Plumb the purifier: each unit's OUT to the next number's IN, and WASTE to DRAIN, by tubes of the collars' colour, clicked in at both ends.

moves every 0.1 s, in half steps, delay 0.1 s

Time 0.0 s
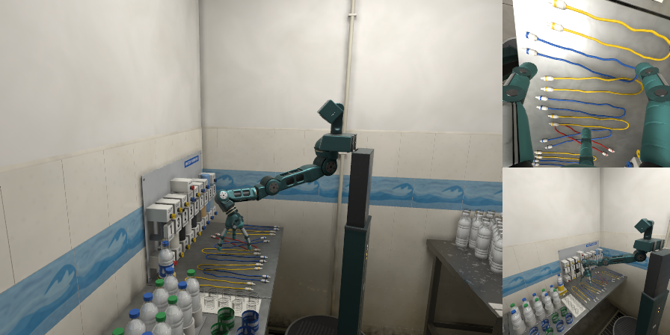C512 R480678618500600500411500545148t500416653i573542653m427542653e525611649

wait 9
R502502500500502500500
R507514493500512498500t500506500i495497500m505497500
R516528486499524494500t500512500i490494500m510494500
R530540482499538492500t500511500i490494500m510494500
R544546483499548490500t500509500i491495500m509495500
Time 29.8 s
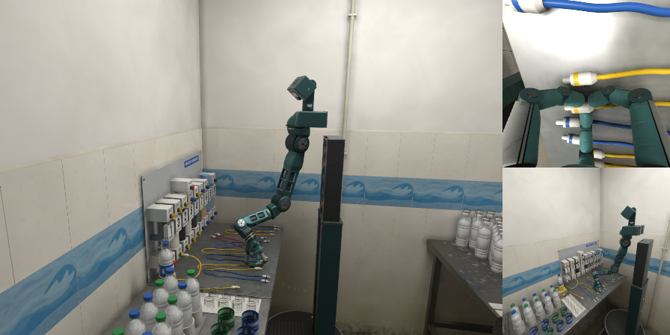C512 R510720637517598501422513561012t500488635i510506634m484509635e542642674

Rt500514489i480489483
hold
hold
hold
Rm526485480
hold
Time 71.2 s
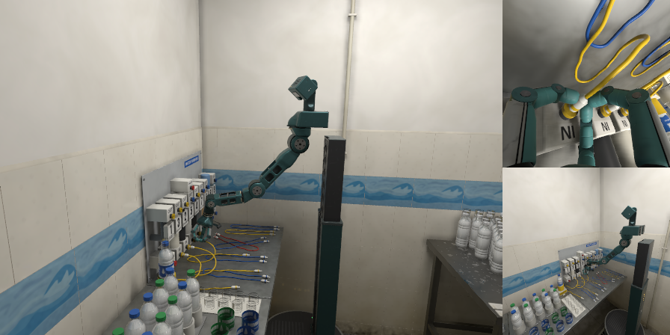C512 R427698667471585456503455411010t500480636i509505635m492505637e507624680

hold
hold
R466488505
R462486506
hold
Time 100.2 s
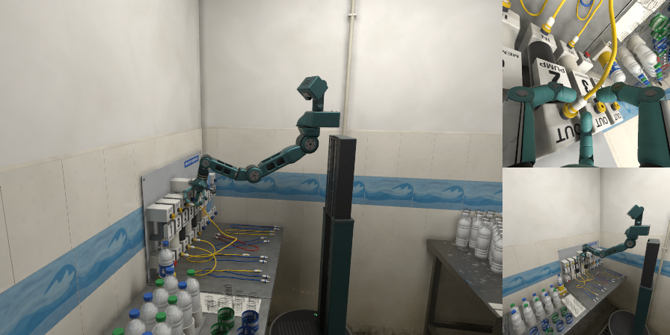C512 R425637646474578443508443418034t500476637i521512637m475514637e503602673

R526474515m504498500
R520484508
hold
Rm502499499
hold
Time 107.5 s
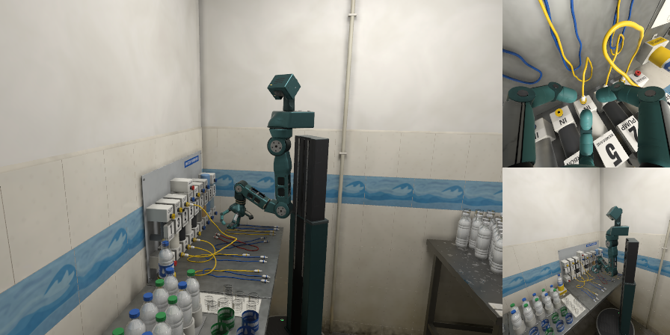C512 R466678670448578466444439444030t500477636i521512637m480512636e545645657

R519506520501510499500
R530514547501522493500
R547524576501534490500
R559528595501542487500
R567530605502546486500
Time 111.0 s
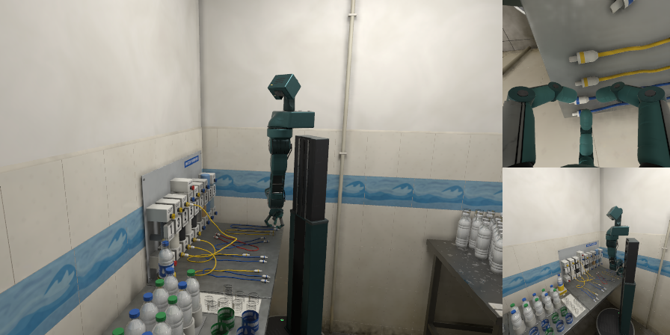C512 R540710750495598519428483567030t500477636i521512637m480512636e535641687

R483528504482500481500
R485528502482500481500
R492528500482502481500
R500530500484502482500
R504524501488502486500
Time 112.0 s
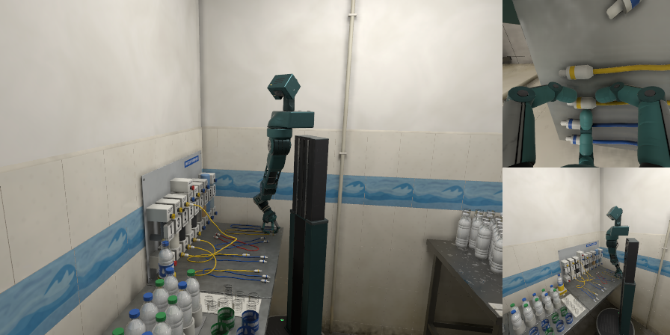C512 R537719749518598499429514569029t500477636i520511636m480511636e527630708

hold
hold
hold
hold
R503502500
hold
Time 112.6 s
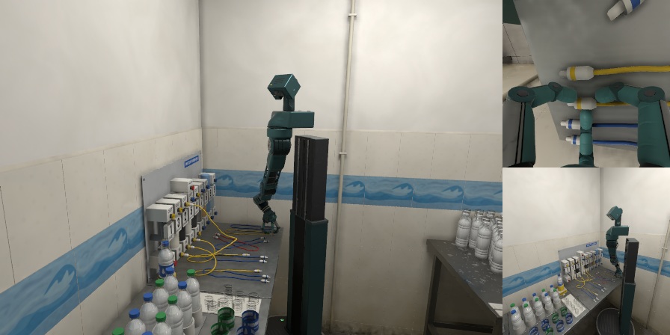C512 R537719749518598498429514569030t500477636i520512636m480512637e527630708

Rm499500499
hold
hold
hold
hold
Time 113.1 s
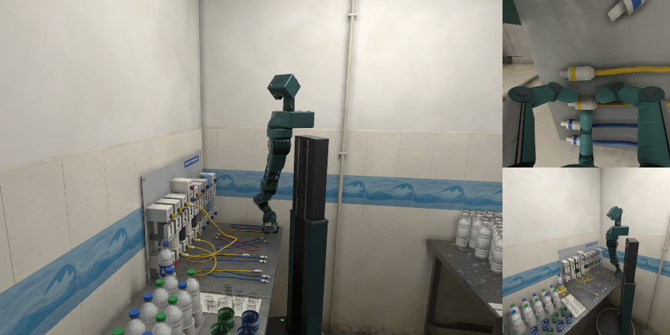C512 R537719749518598498429514569030t500477636i520512636m480512636e527630708

Rt500505500i496498500m504498500
hold
R501504501i496498500
Rt500503500i496498500m504498500
Rt500503500i496498500
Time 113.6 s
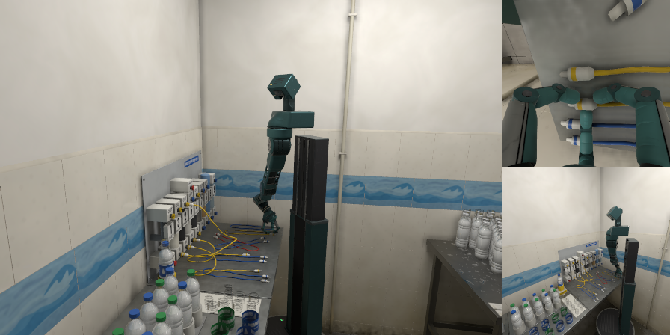C512 R537720749518598498429514569021t500482636i516509636m483510636e527630708

Rt500503500i501500500m499500500
Rt500505496i492495495m508495495
Rt500512491i483490487m517490487
Rt500516488i478487481m523487481
R501500501
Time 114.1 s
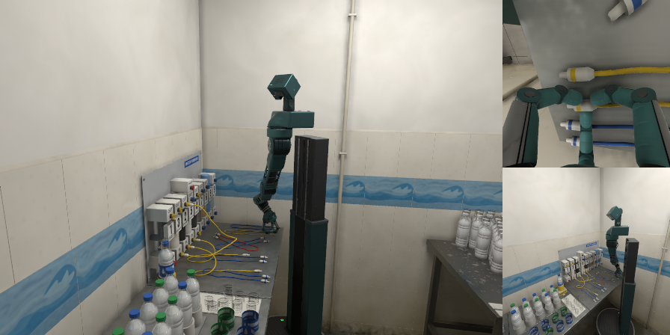C512 R537720749518598498429514569014t500487634i512507634m483510635e527630708

Rt500513490i481489483m524486481
Rt500513490
R501504501i481489484
Ri480489483m525486481
hold
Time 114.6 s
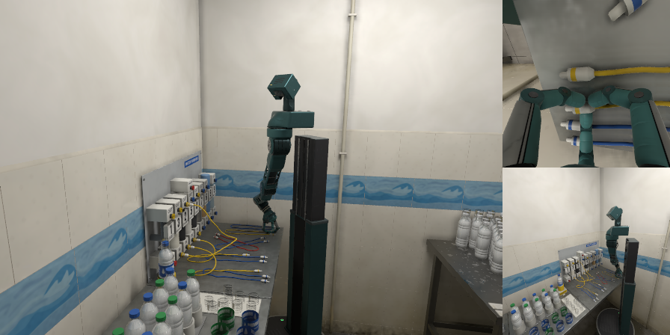C512 R537720749518598498429514569012t500489634i510506634m483510635e527629709

R501504501
hold
hold
hold
hold
hold
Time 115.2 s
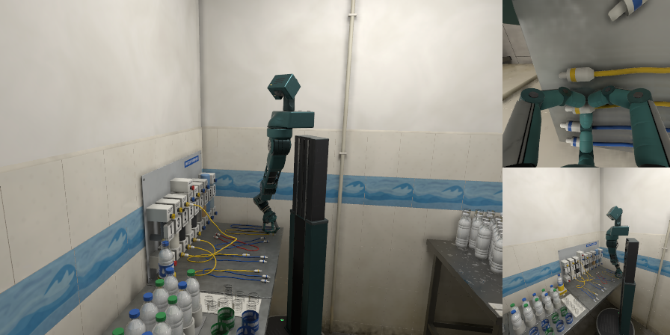C512 R537720749517598498429514569012t500489635i510506634m483510635e527629709

hold
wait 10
R492480514498488496500
R480452528498472493500
R469420537500454489500
R465402536502442486500
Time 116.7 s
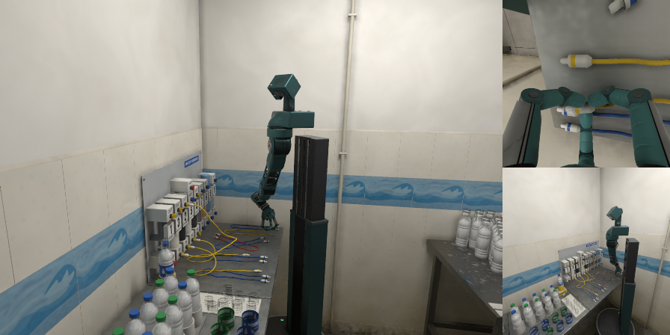C512 R534711754521598501418517555012t500489635i510506634m483510635e524632705

R466386531504436484500
R470380521505436483500
R472376513505442483500
R473376505505448486500
R474374498504454487500
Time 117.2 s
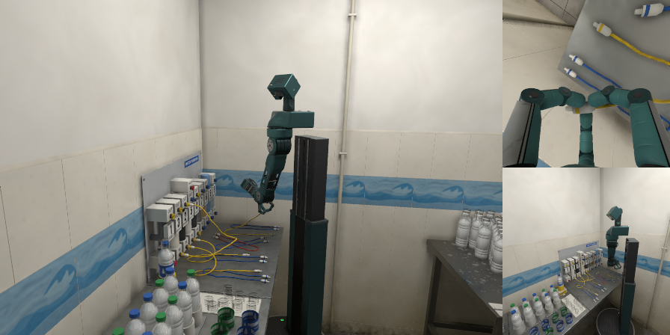C512 R526680759530594519404528508012t500489635i510506635m483510635e522638692

R474374493504458487500
R472376486502462486500
R471378479501464487500
R470378470500464489500
R469380463501464490500
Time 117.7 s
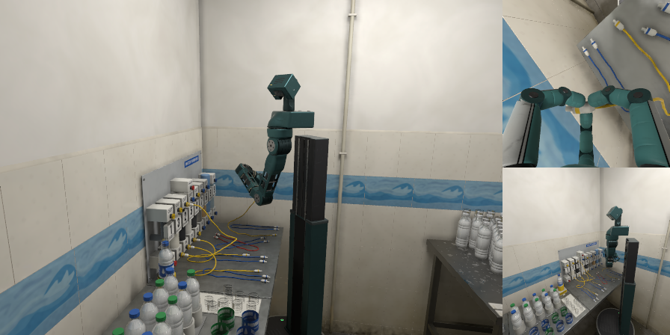C512 R518648755531590531411538477012t500489635i510506635m483510635e518638688

R465386452501464490500
R462394444500464489500
R456406430498460487500
R450424416495454487500
R445460403494446486500
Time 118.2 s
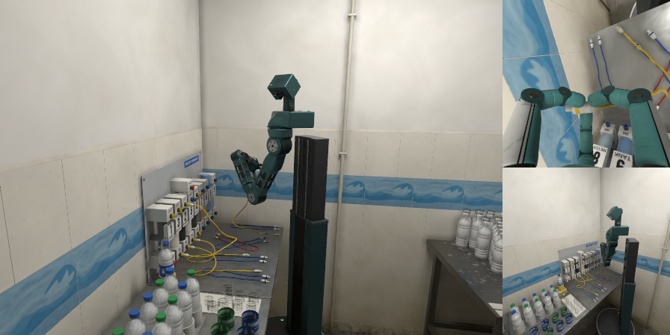C512 R507623739527587541428546448012t500489635i510506635m483510635e507636684

R440498399491442486500
R445538400488442486500
R449566407488442486500
R458586418488444486500
R461598427485446489500
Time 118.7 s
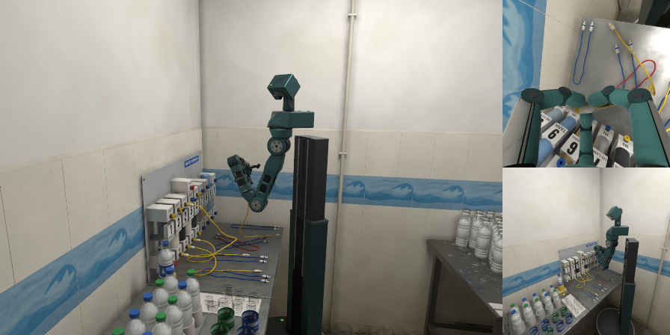C512 R492632715516588545469547418012t500489635i510506635m483510635e516642666

R462604435483448492500
R458608442481450494500
R452612448476452497500
R447612454473454500500
R439610460470458503500
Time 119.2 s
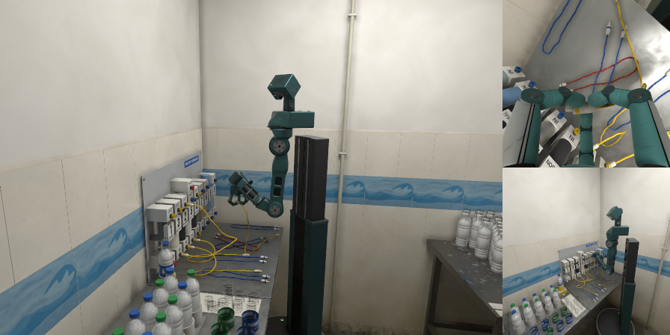C512 R480659700504594533510533406012t500489635i510506635m483510635e536645660

R433606466469462504500
R427604471469462504500
R421602477471464508500
R414596484474464511500
R409592490475466512500
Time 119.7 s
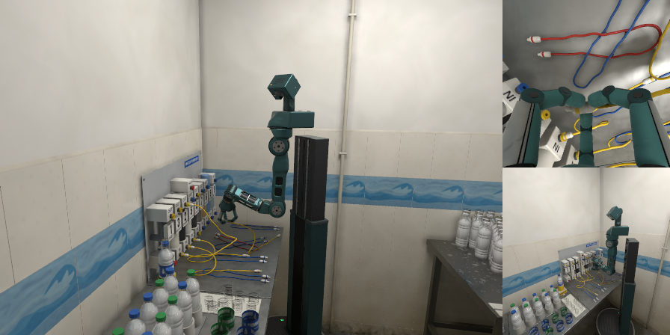C512 R461685693493599509540511409012t500489635i510506635m483510635e535645660

R401584496477470514500
R398574502479474514500
R412552504484480512500
R435532503488486508500
R466514501
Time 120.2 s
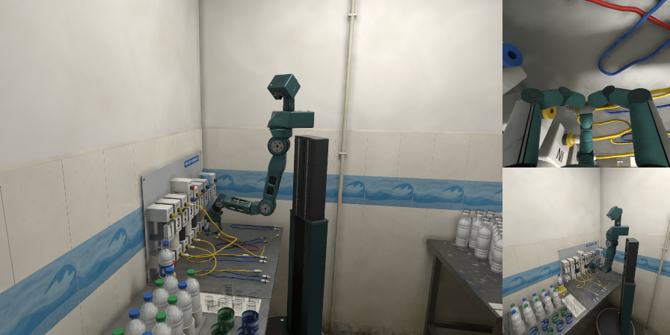C512 R438700692485598491558502418012t500489635i510506635m483510635e521644665

hold
hold
hold
hold
R500500503499500501500
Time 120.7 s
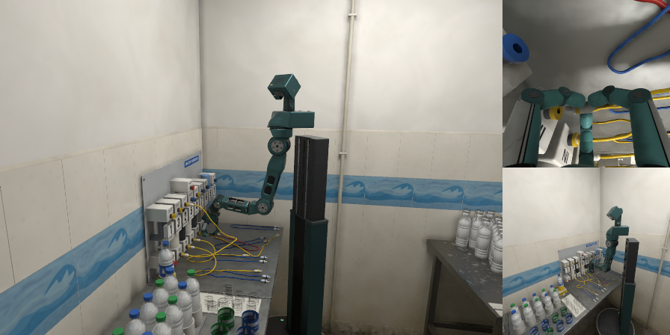C512 R436701692484598491558502419012t500489635i510506635m483510635e520643665

hold
R501500501
hold
R494500497
R486500498
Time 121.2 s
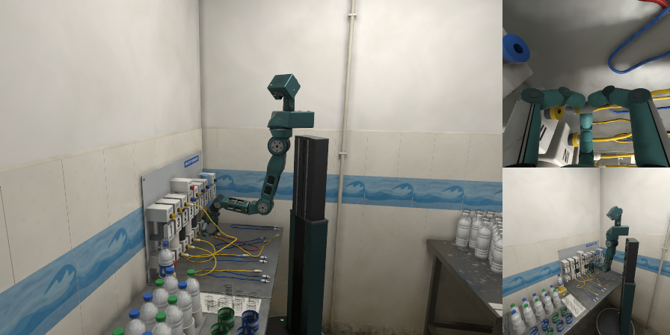C512 R436701692483598490558502419012t500489635i510506635m483510635e520643665

R483498501501500501500
R489500503
R492500503
R492498503
R487496505
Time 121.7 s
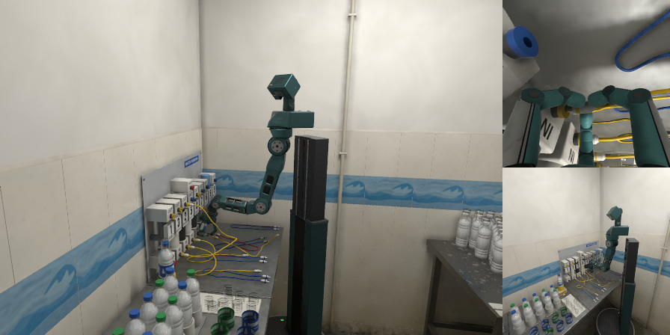C512 R433700692483598491558502419012t500489635i510506635m483510635e517643666

R486496503
R487494505
hold
hold
R492496503t500513489i480488482m526485481
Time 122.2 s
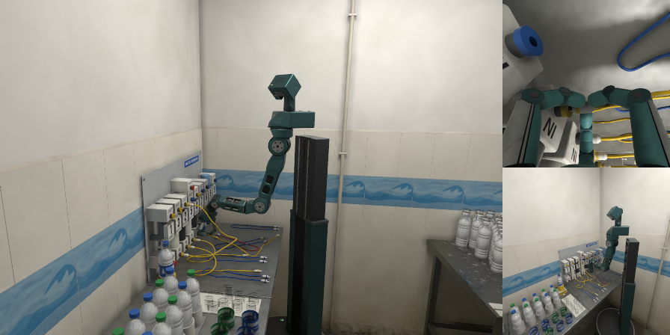C512 R432700693484598491558502419011t500490635i510506635m483510635e515642666

hold
R492496503
R487494505
R482494505
R476492505
R472492507
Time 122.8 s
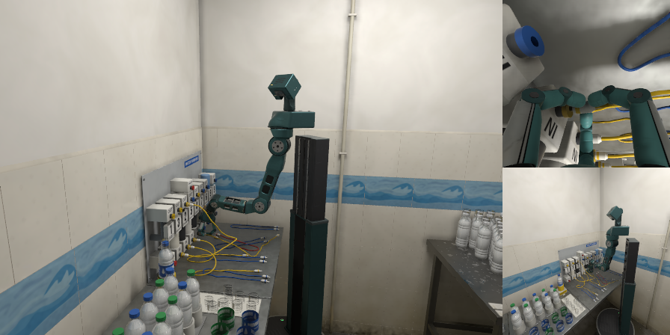C512 R431700693484598491558502419011t500490635i510506635m483510636e514642667

R468490508
R464490510
R464490510
R466492510t500513488i479488481m527484479
hold
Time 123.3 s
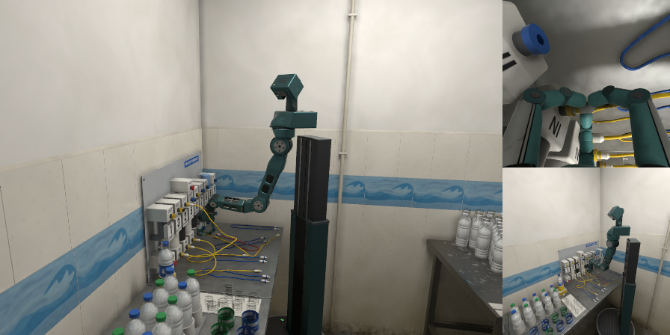C512 R430700693484598491558502419011t500490635i510506635m483510636e512641667

hold
R480494507
R492496503
R500498500
R508500500
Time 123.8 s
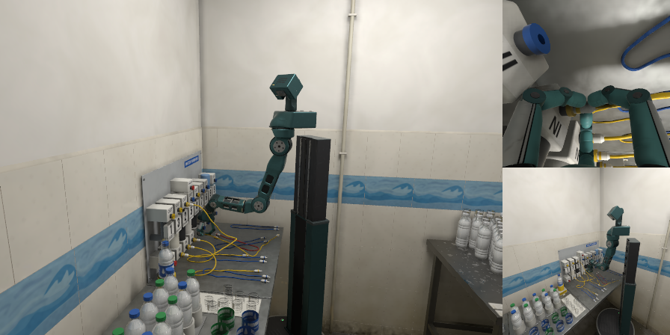C512 R430700693483598491559503419011t500490635i510506635m483510636e514642667

R510500498
hold
hold
R507502498t500512489i482489483m525485482
R504502498500500500500t500502495i492496492m515491491
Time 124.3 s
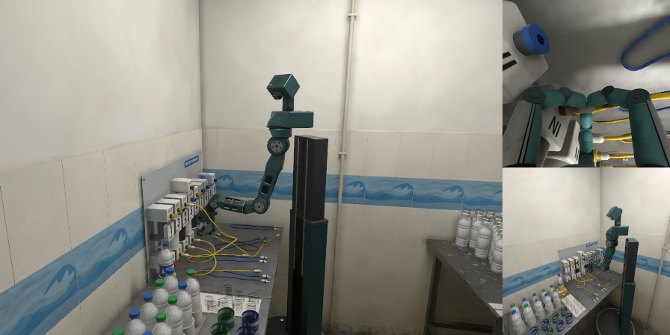C512 R430700693483598491558503419011t500490635i509505635m483510636e515642666

Rt500490501i506503499m502499498
R504502498t500487502i511506501m497502500
R503500497t500486502i512507502m496502500
R500498500t500488502i511506503
R500494503t500491501i508504502
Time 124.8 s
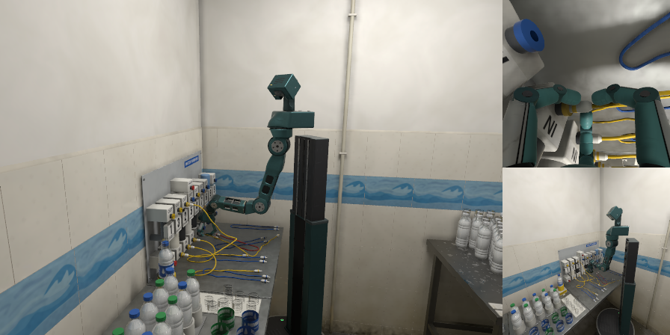C512 R431700691483598492559503419027t500479636i519511636m480511636e516642666

R502490504m500500501
R503480506t500495500
R507472507t500496500i501500500m501500500
R517468508i499499500
R527468506t500499501i497498500
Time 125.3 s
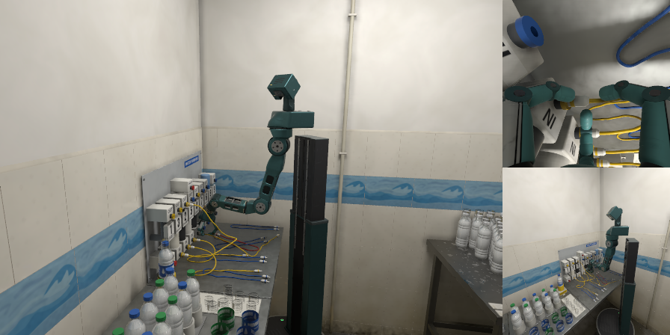C512 R432697691483598492559503419037t500472636i525514637m480512637e518643665

R520480502t500504500i496498499
R508492500t500505500
hold
hold
hold
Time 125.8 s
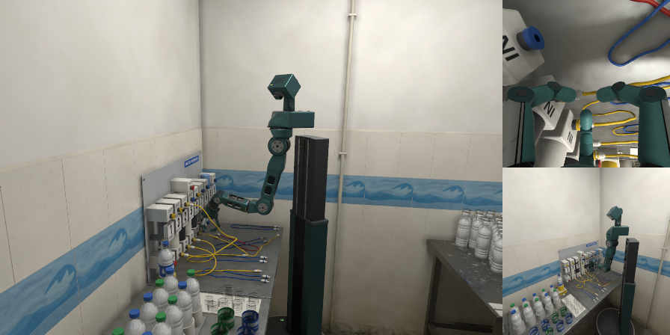C512 R435693691483598491558503419031t500476637i521512636m480512636e520643665

hold
R503498503
hold
hold
hold
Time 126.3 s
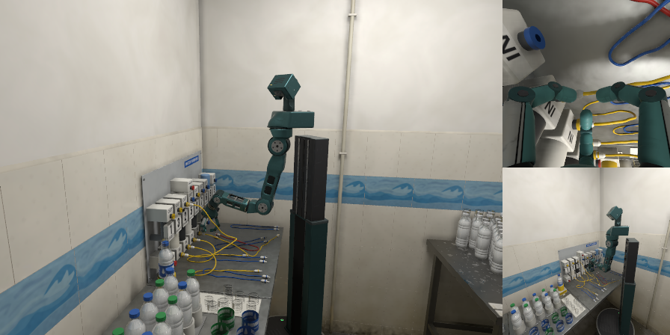C512 R435693692483598491558503419031t500476637i521512636m480512636e520643665

R527504506498506496500
R560506512497512494500
R594508519493524493500
R614510523488534492500
R619514530487546491500
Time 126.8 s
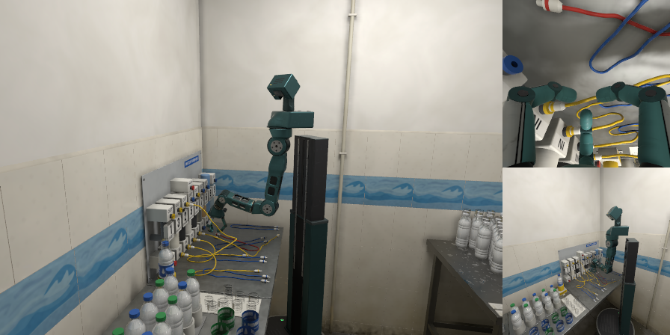C512 R452694694486598489545496411031t500476637i521512636m480512636e530645663

R614518539488556492500
R597518545490562493500
R580514549491564495500
R570506548491566498500
R567502548493566499500
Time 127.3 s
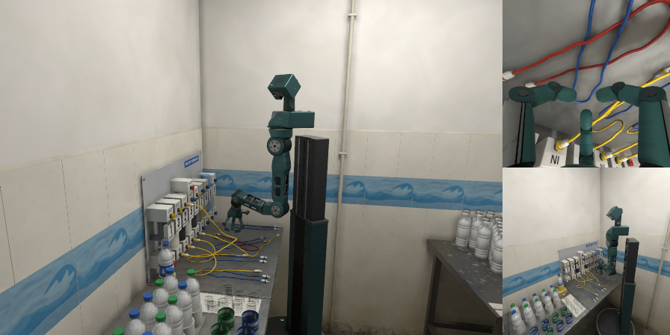C512 R476698705483598487493486401031t500476637i521512636m480512636e540645658

R567498545494566500500
R568494544496566502500
R568492538496566502500
R567492537497566503500
R565496535497566503500
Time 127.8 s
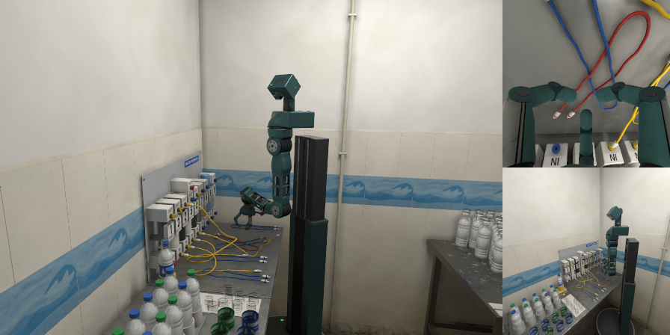C512 R493696715475597495440481423031t500476637i521512636m480512636e541645656

R565500535497566503500
R567502534497566503500
R568502532499566504500
R569502531500566503500
R569502528500564503500
